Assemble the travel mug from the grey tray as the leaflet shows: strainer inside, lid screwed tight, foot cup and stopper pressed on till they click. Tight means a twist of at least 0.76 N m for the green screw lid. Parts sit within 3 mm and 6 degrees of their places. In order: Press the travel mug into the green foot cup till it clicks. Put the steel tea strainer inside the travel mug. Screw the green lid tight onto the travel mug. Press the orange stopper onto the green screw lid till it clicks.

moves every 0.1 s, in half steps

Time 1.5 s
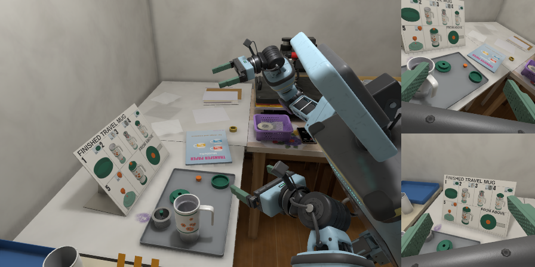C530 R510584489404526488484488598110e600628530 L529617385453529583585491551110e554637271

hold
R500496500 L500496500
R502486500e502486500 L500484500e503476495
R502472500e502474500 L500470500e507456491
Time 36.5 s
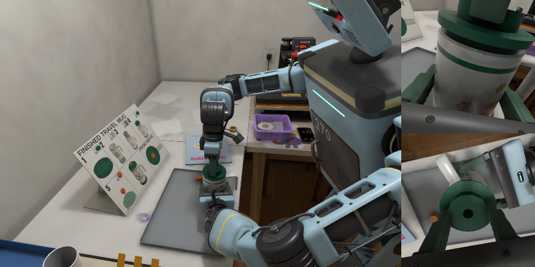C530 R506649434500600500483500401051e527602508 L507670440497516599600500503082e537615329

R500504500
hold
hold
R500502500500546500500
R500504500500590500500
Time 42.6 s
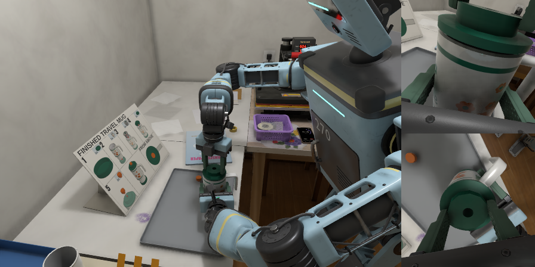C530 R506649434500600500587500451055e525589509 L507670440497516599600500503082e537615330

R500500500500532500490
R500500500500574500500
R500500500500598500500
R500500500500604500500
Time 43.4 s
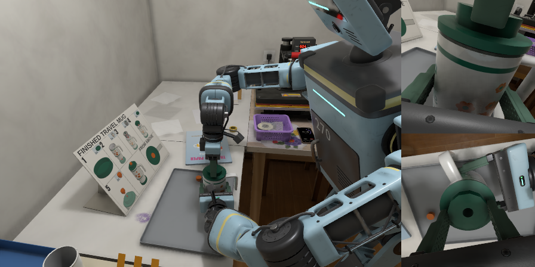C530 R506649434500600500481500402055e525592509 L507669440497516599600500503082e537615330

R500500500500604500500
R500500500500604500500e500504498
R500500500500606500500
R500500498502606500500
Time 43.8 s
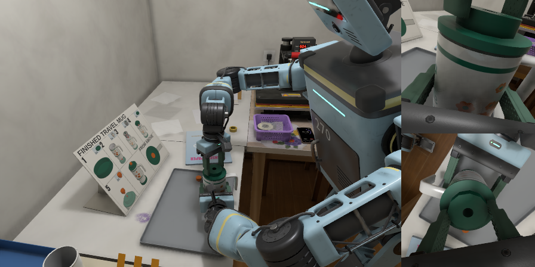C530 R506649434500600500417500445055e526594509 L507669440497516599600500503082e537615330

R500500498502606500500
R500500500500604500500
R500502500500604500500
R500502500500604498500
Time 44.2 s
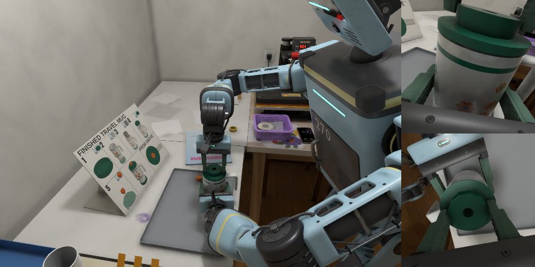C530 R506649434500600500401500511055e526597509 L507669440497516599600500503082e537615330

R500500498500606498500
R500500498500606500500
R500502498500604500500e500506498
R498502498500604498500
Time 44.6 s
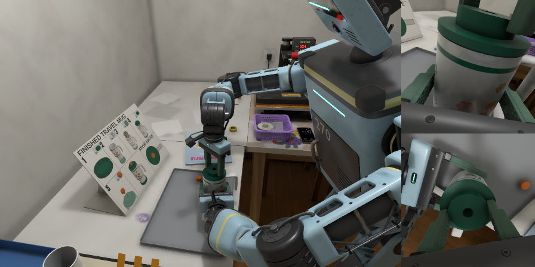C530 R506649434500600500438500578055e527599509 L507669440497516599600500503082e537615330

R498502498500606500500
R498502500500606500500
R498502500500606500500
R498502500500606500500
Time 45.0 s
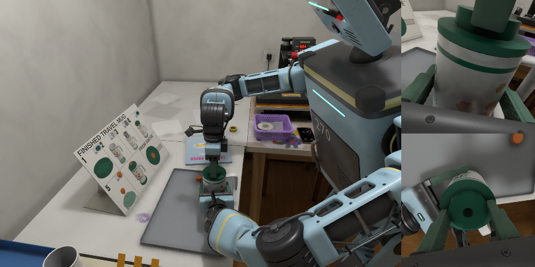C530 R506649434500600500522500597055e527602508 L507670440497516599600500503082e537615330

R498502500500604500500
R498502500500604500500
R498502500500588500500
R498500500500564500500
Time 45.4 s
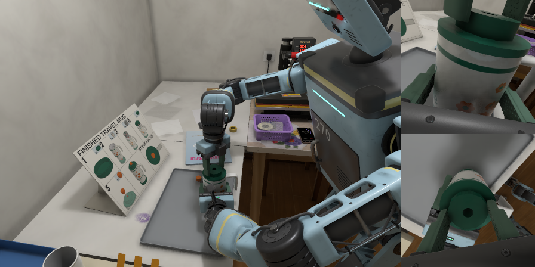C530 R506650434500600500578500563055e528606507 L507670440497516599600500503082e537615330

R498500500500538500500
R498500500500518500500
hold
hold
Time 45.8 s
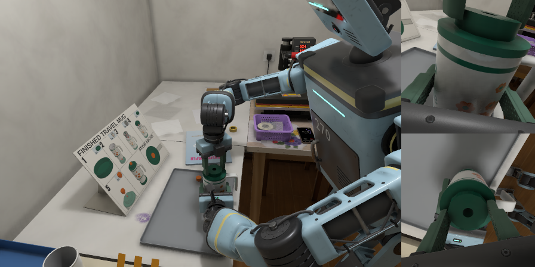C530 R506650434500600500589500545055e529607507 L507670440499516599600500501082e537614330

R498500502500506500511
hold
hold
hold
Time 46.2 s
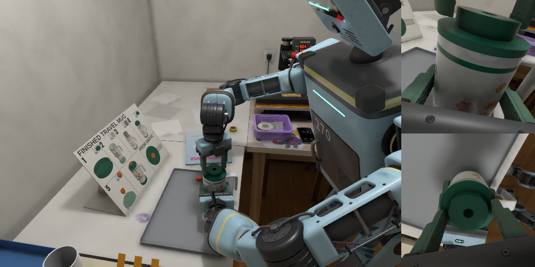C530 R506650434500600500590500543066e529607507 L507670440498516599600500502082e537615330

R500500498500488500500
R500500498500446500500
R500492504500422500500
R498470514500448500500
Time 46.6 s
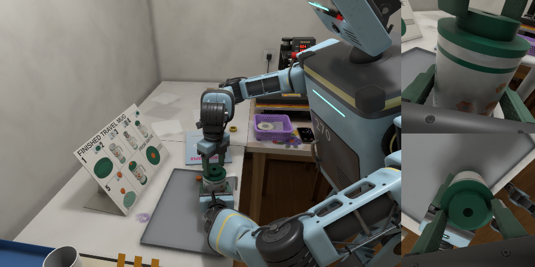C530 R506648435500600500568500574066e528605508 L507670440498516599600500502082e537615330

R493460529502478504474
R486482552505484511500
R484514570506478517500e529486561
R482532572506474521500e536492564
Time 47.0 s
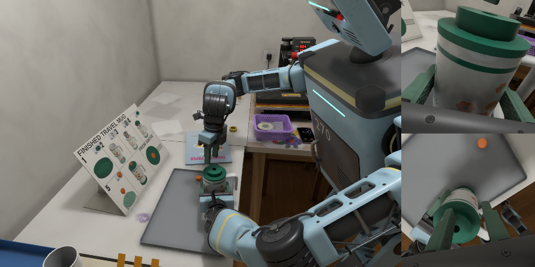C530 R503646447490599503555503583040e531601516 L507670440497516599600500503082e537615330

R482536569508474521500
R483542564508474521500
R482548558508474521500
R484554554508472521500
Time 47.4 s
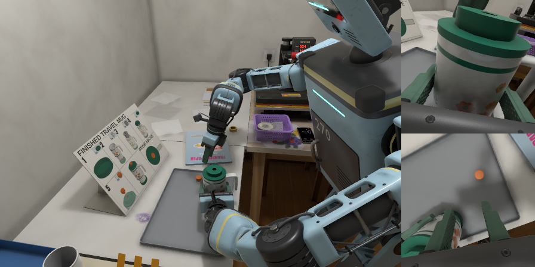C530 R499656460473596506536505593040e540601529 L507670440497516599600500503082e537615330

R485558546508472521500
R486564538508474521500
R486568532508474521500
R483568526509474523500e528514517
